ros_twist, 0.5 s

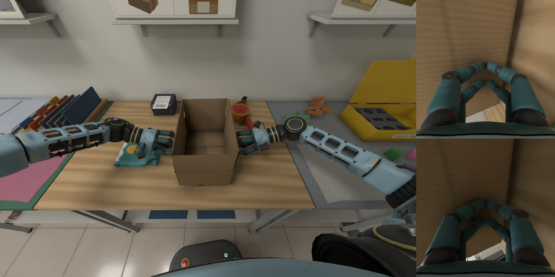R 456 -163 78, 13 90 -41, -8 -41 -91, 4, tips 19 -10 131, 19 10 131, -19 11 131, -19 -10 131. L 488 58 78, -14 -90 -41, 4 41 -91, 4, tips 19 10 131, 19 -10 131, -19 -10 131, -19 10 131. Base. Head -9 49. Camera 131 -12 516, 65 -10 -75, -15 -99 0

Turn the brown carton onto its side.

right_twist: {linear: {x: 0.015, y: 0.003, z: 0.044}, angular: {x: 0.13, y: 0.24, z: 0.02}}
right_gripper: {position: 0.012}
right_thumb: {thumb_x: 0.000, thumb_y: 0.000, thumb_z: 0.000}
right_index: {index_x: 0.000, index_y: 0.000, index_z: 0.000}
right_middle: {middle_x: 0.000, middle_y: 0.000, middle_z: 0.000}
right_ring: {ring_x: 0.000, ring_y: -0.002, ring_z: 0.000}
left_twist: {linear: {x: 0.009, y: 0.005, z: 0.045}, angular: {x: -0.06, y: 0.27, z: 0.04}}
left_gripper: {position: 0.015}
left_thumb: {thumb_x: 0.000, thumb_y: 0.000, thumb_z: 0.000}
left_index: {index_x: 0.000, index_y: 0.000, index_z: 0.000}
left_middle: {middle_x: 0.000, middle_y: 0.000, middle_z: 0.000}
left_ring: {ring_x: 0.000, ring_y: 0.000, ring_z: 0.000}
cmd_vel: {linear: {x: 0.000, y: 0.000}, angular: {z: 0.000}}
head: {pan: 0.00, tilt: 0.00}
